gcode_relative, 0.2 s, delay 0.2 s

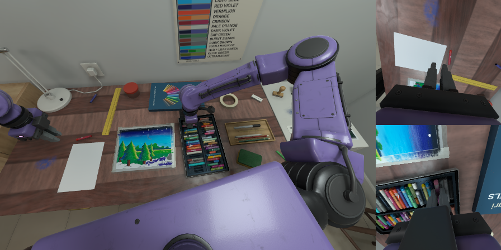R 437 -127 27, 1 0 -100, 99 -15 1, 9. L 474 404 143, 0 0 -100, 99 -15 0, 14. Base. Head -17 61. Camera 113 -19 635, 47 -14 -87, -29 -96 0

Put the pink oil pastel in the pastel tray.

T1 G91 G1 X0.0 Y0.0 Z0.0 A0.0 B0.0 C0.0 S24.2
